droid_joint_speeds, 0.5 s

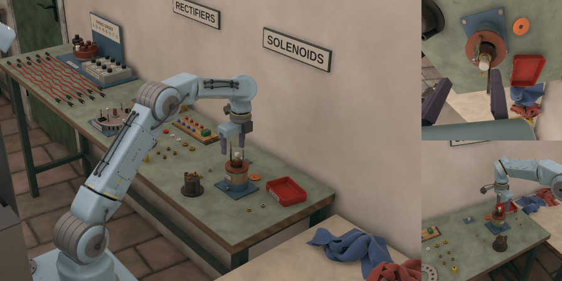R joints -11 41 -5 67 -21 86 71, 668 86 164, 0 0 -100, 100 0 0, 62. Torso joints 488. Camera -399 -1164 1080, 53 70 -48, 79 -61 -1

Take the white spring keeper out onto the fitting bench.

[0.00, 0.02, 0.00, 0.09, 0.05, -0.14, 0.05, 0.67, 0.000]
